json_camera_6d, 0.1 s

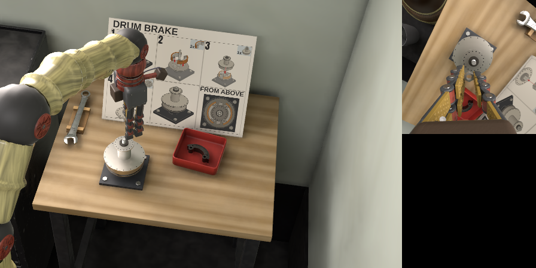R -180 -15 1682, -6 66 75, -47 -68 56, 17. Base. Camera 1447, 7 -66 -75
{"arm": {"position": [-0.180, -0.015, 1.682], "rotation": [-0.882, 0.313, -0.353, -0.467, -0.682, 0.563], "gripper": 0.017}, "base": [0.000, 0.000, 0.000]}

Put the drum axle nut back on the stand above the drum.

{"arm": {"position": [-0.197, -0.009, 1.693], "rotation": [-0.727, 0.483, -0.489, -0.684, -0.580, 0.443], "gripper": 0.011}, "base": [0.000, 0.000, 0.000]}
